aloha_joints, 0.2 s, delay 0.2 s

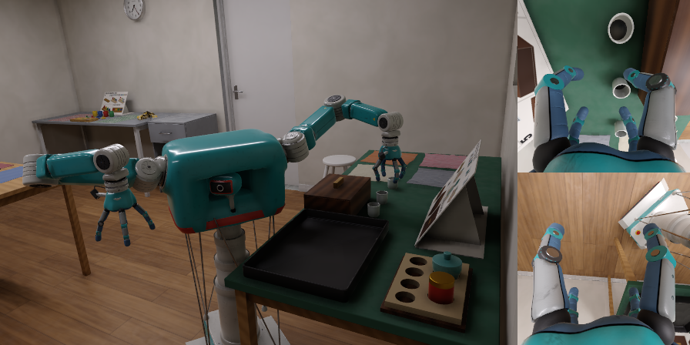R joints 49 102 -21 132 -65 97 141, 307 -372 179, 0 0 -100, 0 100 0, 126, tips 0 -73 123, 72 0 123, 0 72 123, -72 0 123. L joints 86 139 -90 117 -72 82 -108, 215 598 135, 1 -1 -100, -21 -98 0, 76, tips 0 44 123, 44 0 123, 0 -45 123, -44 0 123. Torso joints 321. Base. Camera 1396 -346 635, -90 32 -29, 35 93 -8
[1.499, 2.422, -1.572, 2.039, -1.251, 1.429, -1.882, 0.60, 0.000, 0.044, 0.123, 0.044, 0.000, 0.123, 0.000, -0.045, 0.123, -0.044, 0.000, 0.123, 0.858, 1.775, -0.359, 2.299, -1.135, 1.700, 2.467, 1.00, 0.000, -0.073, 0.123, 0.072, 0.000, 0.123, 0.000, 0.072, 0.123, -0.072, 0.000, 0.123, 0.321, 0.000, 0.000, 0.000]

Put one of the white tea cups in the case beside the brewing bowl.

[1.499, 2.422, -1.570, 2.041, -1.250, 1.430, -1.880, 0.60, 0.000, 0.045, 0.123, 0.045, 0.000, 0.123, 0.000, -0.044, 0.123, -0.045, 0.000, 0.123, 0.853, 1.783, -0.356, 2.301, -1.132, 1.693, 2.463, 1.00, 0.000, -0.073, 0.123, 0.072, 0.000, 0.123, 0.000, 0.072, 0.123, -0.072, 0.000, 0.123, 0.321, 0.003, -0.003, 0.103]
